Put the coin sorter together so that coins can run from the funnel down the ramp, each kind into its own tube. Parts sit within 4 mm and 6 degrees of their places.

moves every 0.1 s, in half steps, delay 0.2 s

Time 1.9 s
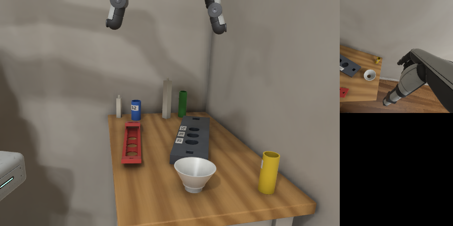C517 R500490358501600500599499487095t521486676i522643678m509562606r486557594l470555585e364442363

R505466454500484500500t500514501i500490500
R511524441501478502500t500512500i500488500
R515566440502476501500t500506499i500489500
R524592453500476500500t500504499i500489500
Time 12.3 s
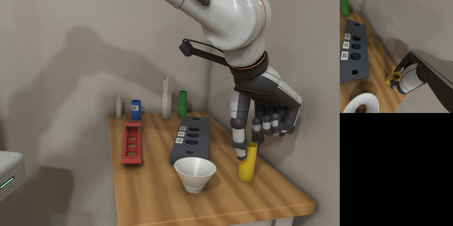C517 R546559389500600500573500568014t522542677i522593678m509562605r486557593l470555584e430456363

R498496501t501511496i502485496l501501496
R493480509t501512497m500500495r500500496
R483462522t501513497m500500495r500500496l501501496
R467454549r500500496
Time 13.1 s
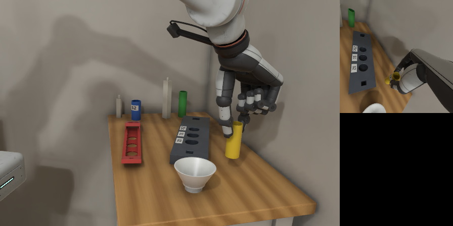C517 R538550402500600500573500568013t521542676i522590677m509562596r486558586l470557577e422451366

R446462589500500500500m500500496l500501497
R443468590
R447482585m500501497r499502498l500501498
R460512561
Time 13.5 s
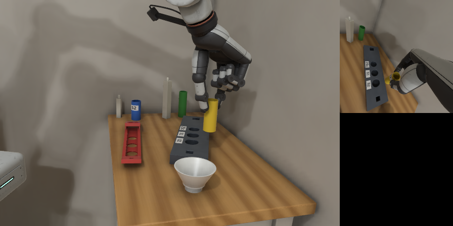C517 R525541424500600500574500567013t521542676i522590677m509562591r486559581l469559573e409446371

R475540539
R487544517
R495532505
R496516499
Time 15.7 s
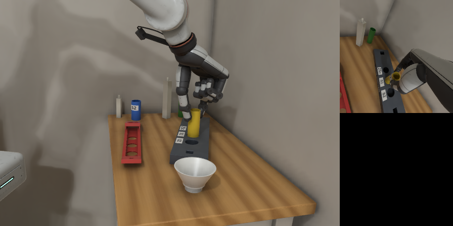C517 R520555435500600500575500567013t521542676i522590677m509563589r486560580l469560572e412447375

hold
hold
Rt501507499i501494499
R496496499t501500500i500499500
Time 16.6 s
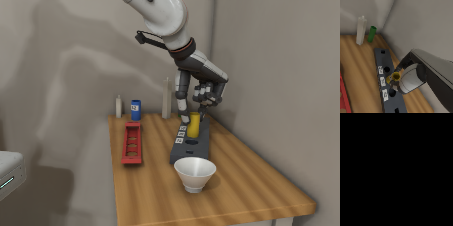C517 R520557435500600500575500567017t522540676i522592678m509563589r486560580l469560572e412447375

Rt500494500m500498510r500497509l500498504
Rm500498511l501497508
R499494498i500502500m500500509r500499504l500499505
R499476498i499501500m500501506r500500503l501500504
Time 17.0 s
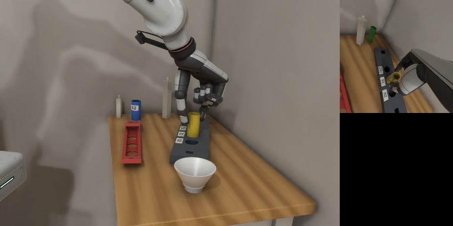C517 R520557435500600500575500567025t522533676i522599678m509561598r486557587l469557577e412447375

R498452499m500500503r500500503l501500502
R496426507m500500502r500499504l501500502
R491414518500498500500t500502500i500498500m500500502r500500504l501499504
R484416541m500501501
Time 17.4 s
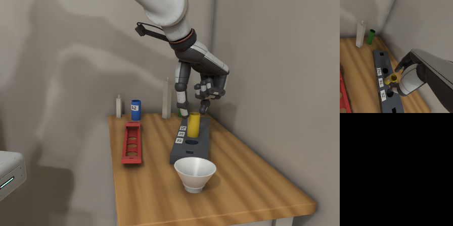C517 R519548435500600500575500567027t522533676i521600678m509561604r486557591l470556582e408446374

R476430564500498500500t500506499i501494499m500501498r500501499l501500500
R469454581500496500500t500499500i499500500m500501500r500500501l500500501
R466472590500496500500t500504499i500495499m499500500r500500499l500500499
R465486594499496502500t500499501i500500501m500500502r500500501l500499501
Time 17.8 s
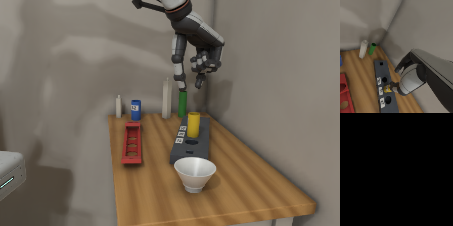C517 R515533448501600500573500568021t522537676i522597677m509562603r486557593l470556584e405445375

R465488594500496500500t500502500i500497500m500500501
R465490596502494501500t501507499i501493499m500500497r500500497l501500497
R465490594t500499500i499500500m500500501r500500501l501500500
R466490592502496499500t499498501r500500501l500500501
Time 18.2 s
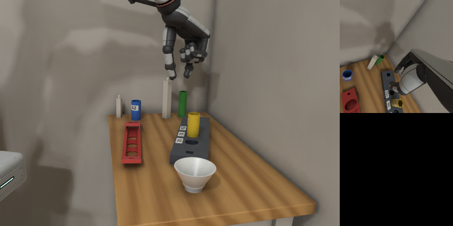C517 R508531469500600499571501570018t522538676i522594678m509562604r486557593l470555584e406447382

R468490584502496499500
R472494571502496501500
R478500556
R486510534
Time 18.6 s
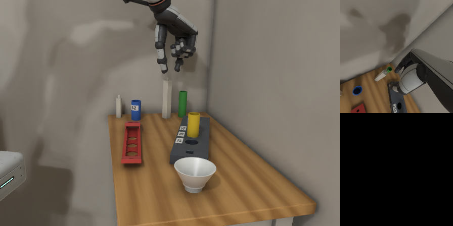C517 R501529488500600499569501572022t521536677i521597678m509562606r486557594l470555585e408450390

R492516514
R497512503
R498504499
hold
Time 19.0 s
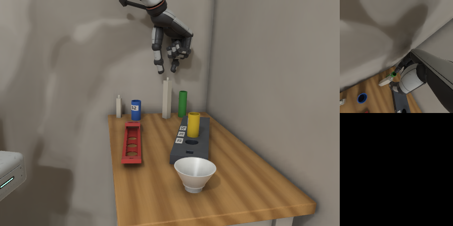C517 R500532493500600499569501573022t521536677i521597678m509562606r486557594l469555585e409451392

hold
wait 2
R501498498
R501498496
hold
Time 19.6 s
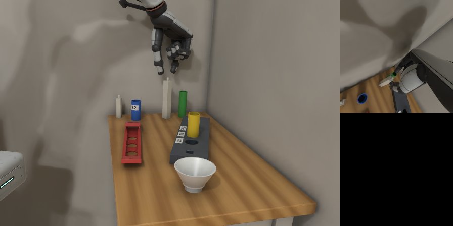C517 R500532493500600500569500573022t521536677i521597678m509562606r486557594l469555585e409451392

hold
hold
R499516498
R499532498
R501542498500498500500
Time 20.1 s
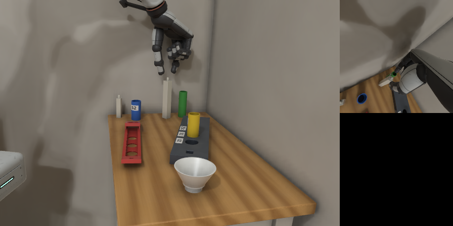C517 R500532493500600500569500573022t521536677i521597678m509562606r486557594l469555585e409451392

R501542498
R499544498
R499538498t500504500i500497500
R499528498t500510500i500491500
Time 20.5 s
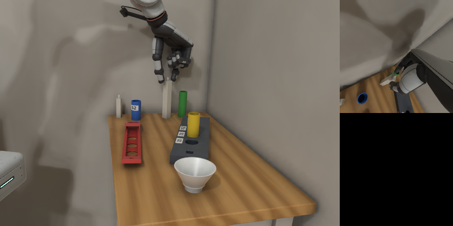C517 R500542493499600500568501573022t521536677i521597678m509562606r486557594l469555585e411452394

R499516498t500513500i501488500
R499508498t500504500i500494500
Rt501505499i501495499m500500499r500500499l501500499
Rt501510497i501490497m500500496r500500496l501501497
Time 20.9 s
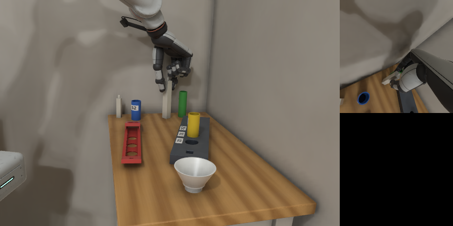C517 R500548493500600500568500573007t521546677i522588678m509562606r486557594l469555585e412453394

R498498499t501516495i502486495m500499495l501501496
Rm500500495r500500496l501501496
Rt501515496i502486496m500500495r500500496l501501496
R499494498m500500495r500500496
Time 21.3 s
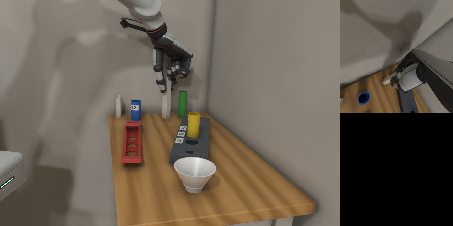C517 R500548493500600500568500573004t521548676i522586678m509561602r486557590l470556581e412453395

R504480495501496498500m500500496r500501496l500501497
R512464489501492498500m500500496r500501496l500501497
R525460476500482500500m500500496r500501496l500501497
R538464467502472501500m500500496r499501496l500501497
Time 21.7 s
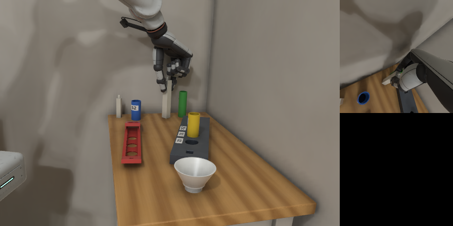C517 R501546492500600500567500575004t521548676i522586678m510562596r486558585l470557577e412452393

R549466460502466501500m500500496l500501497
R551466458501464502500m500501497r499502498
R552466456499464502500
R550466456500464500500m499502498r500502498
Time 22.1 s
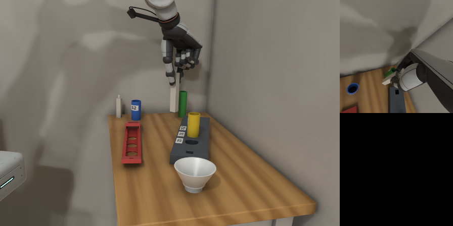C517 R509538485501600500550500587005t521548676i522586678m510562591r486559581l469559573e418454391

R547470459502466501500
R544478463501468502500
R533504470499476502500
R525528478500482500500
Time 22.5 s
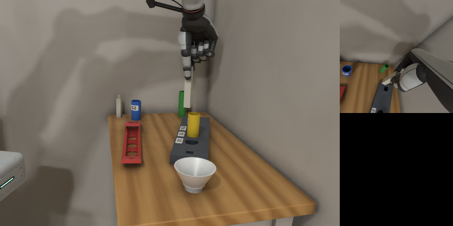C517 R519532477501600500528500596006t521548676i522586678m509564589r486560580l469559572e426459390

R512534487500490500500
R502526494
R499512498
R498504499
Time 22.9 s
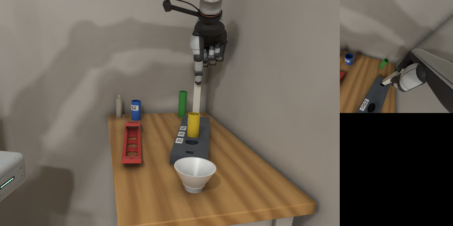C517 R525537473500600500514500599006t521548676i522586678m509564589r486561579l469559572e434465391

R499500498
hold
hold
hold
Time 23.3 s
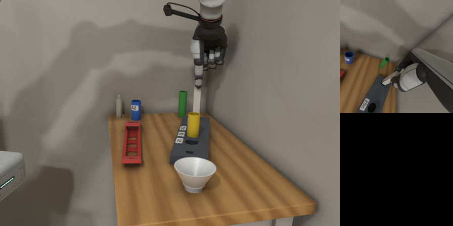C517 R525539473500600500514500599006t521548676i522586678m509564589r486561579l469559572e434465391

hold
R498500499
R499504498
R499508498
R499508498
R498512499
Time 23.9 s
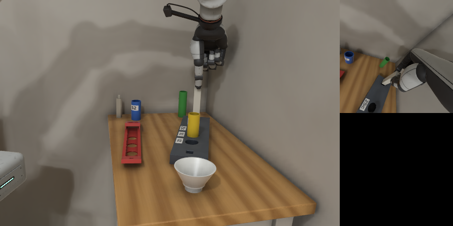C517 R525540473500600500514500599006t521548676i522586678m509564589r486561579l469559572e434465391

R498516499
R499518498
R497516497
R497510497
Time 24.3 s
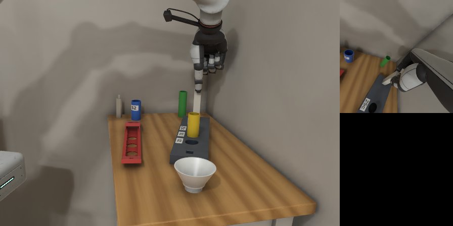C517 R525543473500600500514500599006t521548676i522586678m509564589r486561579l469559572e435466391

R498504499
hold
hold
hold
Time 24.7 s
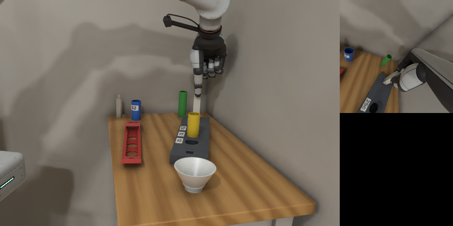C517 R525546473500600500514500599006t521548676i522586678m509564589r486561579l469559572e435466392

Rt502510497i502489497
Rt501504499i501496499
R497496497t500499500i500501500
Rt500499500
Rt499498500i499502500
Rt500498500i499502500
Rt500494500i499506500m500499502r500499502l500499502
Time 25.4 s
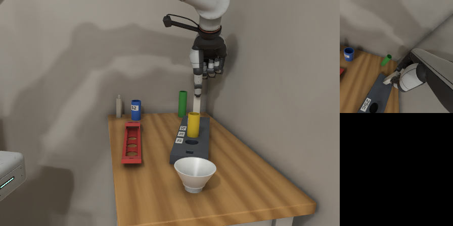C517 R525546473500600500514500599009t521546677i522588678m509564589r486561579l469559572e435466391

Rt500492500i499507500m500500503r500496504l501497504
Ri500505500m500499508r500498508l501497507
Rm500498512r500499506l501499505
R498488499r500500504l500499503
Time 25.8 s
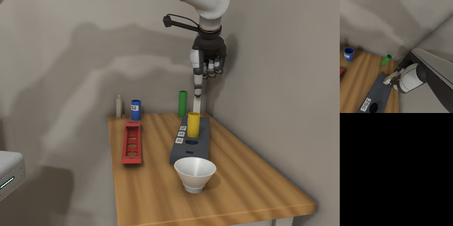C517 R525546473500600500514500599018t521540677i521594678m509564591r486558583l469557575e435466391

R498468499m500502505r500500503l500500502
R496442499m500500503r500500503l500500502
R490420499502500501500m500500503r500500503l501500502
R472416503504500499500t501502500i500497499m500499503r500499504l501500504
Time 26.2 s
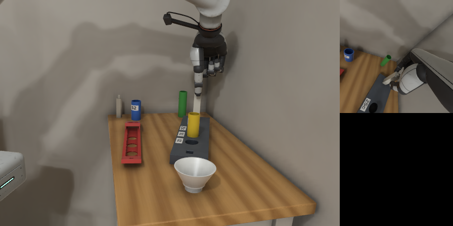C517 R525541473500600500514500599020t521538677i522596678m509563602r486558589l469556580e434465391

R440438508511500499500t501506499i500493499m499500500r500500502l501500502
R411464514517502499500t501501500i500498500m500500501r500500502l501500502
R400492515519502497500m500500501r500500501
R396508516519502497500l500500501
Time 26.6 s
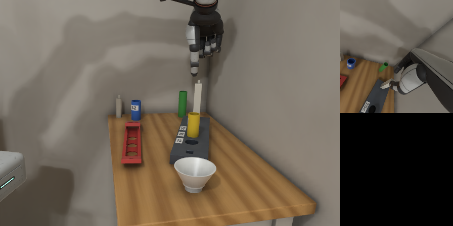C517 R517527475501600506514494599015t521541676i522592678m509562604r486557593l470556583e423456387

R398516515519502497500t500499500
R398516515519502497500
R396516514521500498500
R396516516521500498500
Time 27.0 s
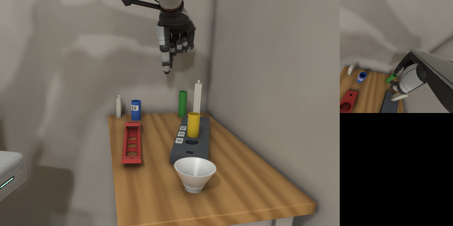C517 R495529479504598521516479596017t522539676i522593678m509562605r486557594l470556584e405446379

R396518516519502499500
R400520515519502499500
R408526516519500499500
R422538511516500501500
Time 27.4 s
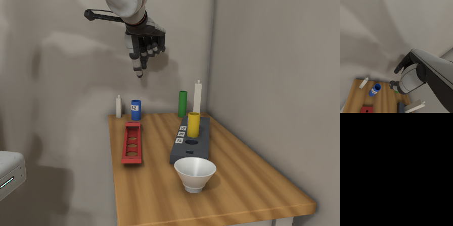C517 R473532484507593535517464592017t522539676i522594678m509562605r486557594l470556584e392442372

R448548508510500501500
R472548503506500500500
R487540501
R496522499
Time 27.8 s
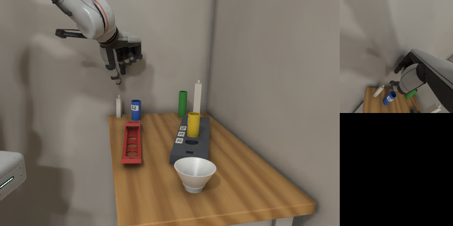C517 R459541487509590544516455588017t522539676i522594678m509562605r486557594l470556584e389441371

R498510499
hold
hold
R501498498
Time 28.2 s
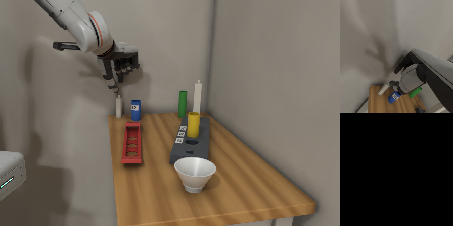C517 R458546487509589544516455588017t522539676i522594678m509562605r486557594l470556584e391442372

hold
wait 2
R500516500
R500534500
R501544498
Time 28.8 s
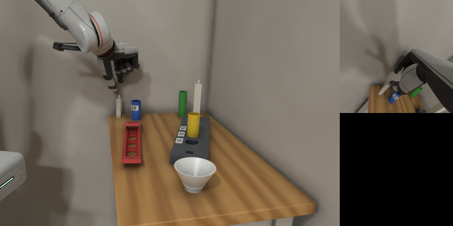C517 R458546487509589545516455588017t522539676i522594678m509562605r486557594l470556584e392442373

R501542498
R501542498
R501540498500498500500t500502500i500497500
R499530498t499508500i500491500
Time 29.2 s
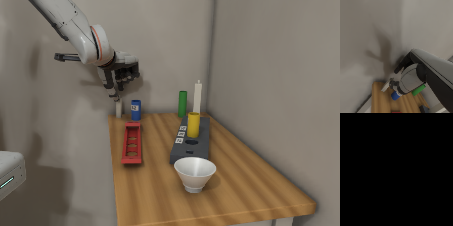C517 R458554487508589544516455588017t522539676i522594678m509562605r486557594l470556584e396443377

R499518498t500511500i501487500
R499506498t500511500i501491500
Rt500504500i501494500
Rt500500499i500496498
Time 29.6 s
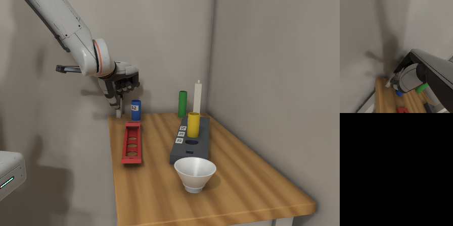C517 R458562487508589544515455588004t521547677i522584679m509562605r486557594l470556584e400445381

Rt500503498i501492497m500500497r500500497l501500498
R500500500t501509497i501490496m500499495r500500496l501501496
Ri501493498r500500496
R499494498t501511497i501493498m500500495r500500496l501501496
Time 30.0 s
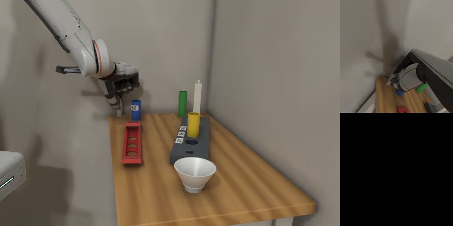C517 R458562487508589544516455588003t521546676i523580678m509562604r486557592l470556583e400445381

R499472496m500500495r500500496l501501497
R502448492r500500496l501501497
R514426479m500500496r500501496l500501497
R528422460m500500496r499501496l500500497
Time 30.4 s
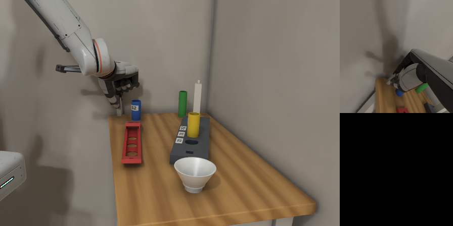C517 R458558487508589545516455588002t521548676i523581678m509562597r486557587l470557578e397443378

R543440435m500500496r499501496l500501497
R557472416499498502500m500500496r499501497l500501497
R564494408
R566506406m500501497r500502498l500501498
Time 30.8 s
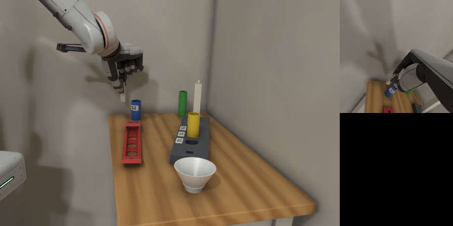C517 R465544477509589545515454588002t521548676i523581678m509562593r486558582l470558575e392442370

R564510406500498500500
R567508405m500502498r500502499
R566508406
R564508406498498501500
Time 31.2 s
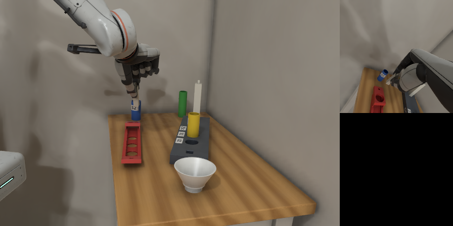C517 R479545457508589546514454587003t521548676i523581678m509563590r486560580l469559572e398442368

R564510406
R565510404
R564508406
R564506406
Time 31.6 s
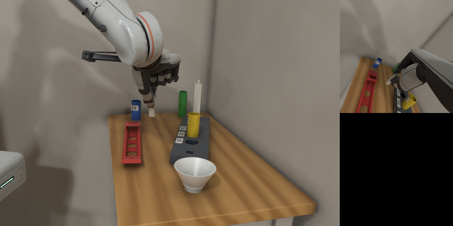C517 R493547437507589546514454588003t521548676i523581678m509564589r486560580l469560572e408445366

R563508410498498499500
R561508411
R551508423
R543506437
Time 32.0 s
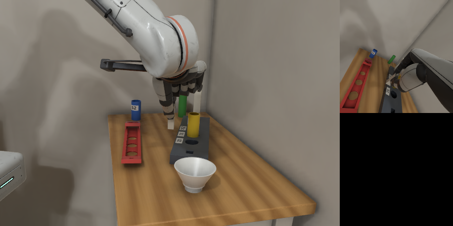C517 R507548417507589545513454588003t521548676i523581678m509564589r486560580l469560572e419450360

R526512460
R513516477
R505512491
hold
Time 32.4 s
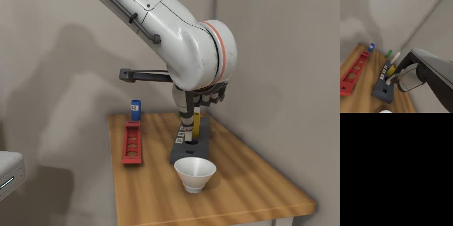C517 R515551406506589545513454588003t521548676i523581678m509564589r486560580l469560572e426453357

R498500499
hold
hold
hold
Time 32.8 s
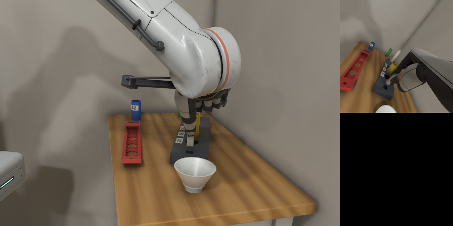C517 R515552405507589545513455588003t521548676i523581678m509564589r486560580l469560572e426454357

hold
hold
R498498501
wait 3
R496498501494500500500
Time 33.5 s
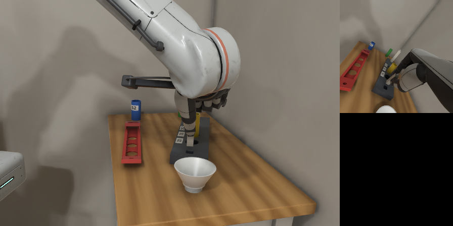C517 R515552405507589545513455588003t521548676i523581678m509564589r486560580l469560572e426454357

R495498503485502502500
R497496503479504502500
R499496504477506502500
R496496505479506500500t502510497i501493498r499501499
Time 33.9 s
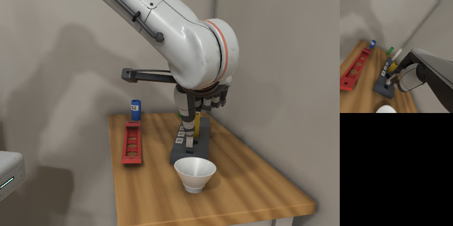C517 R515552405506593536515463592003t521548676i523581678m509564589r486560580l469560572e423452359

R497496503482504499500
R498494501488502499500
R498494499494502500500
R498498499496502499500
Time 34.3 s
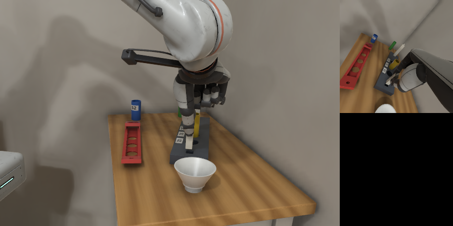C517 R515552406506597523518476595003t522548676i523581678m509564589r485561579l469560572e419449361

hold
hold
hold
hold
